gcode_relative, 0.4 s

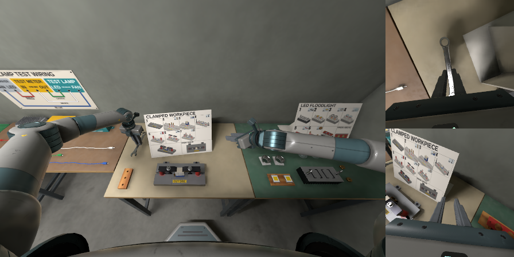R 580 -212 227, 61 35 -70, 50 -87 0, 28. L 665 379 51, -1 0 -100, -16 -99 0, 17. Base. Head 0 48. Camera 136 0 794, 67 0 -75, 0 -100 0

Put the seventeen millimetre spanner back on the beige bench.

T1 G91 G1 X-0.1 Y-0.4 Z0.0
T2 G91 G1 X7.4 Y-2.3 Z-13.7 A0.1 B-0.4 C1.8 S0.1
